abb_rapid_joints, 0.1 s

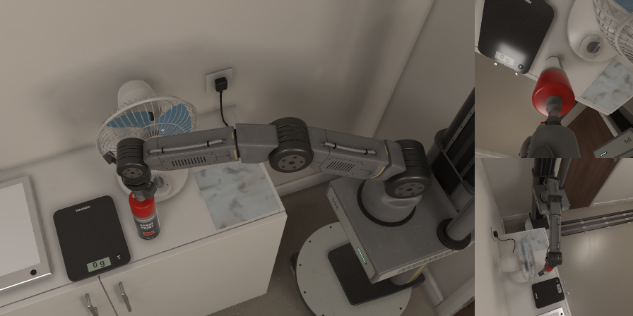R joints 17 60 3 40 -2 81 30, 688 -184 190, 0 0 -100, -72 -70 0, 0. Torso joints 488. Base. Camera 748 494 1498, -22 -47 -86, -93 36 4
MoveAbsJ [17.2,60.0,2.6,39.5,-2.4,80.6,30.4], vmax, fine, tool0;
g_MoveTo 0.0;
Set_torso [488.4];
Set_base [0.0,0.0,0.0];

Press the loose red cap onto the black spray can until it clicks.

MoveAbsJ [17.2,60.0,2.7,38.9,-2.4,81.2,30.3], vmax, fine, tool0;
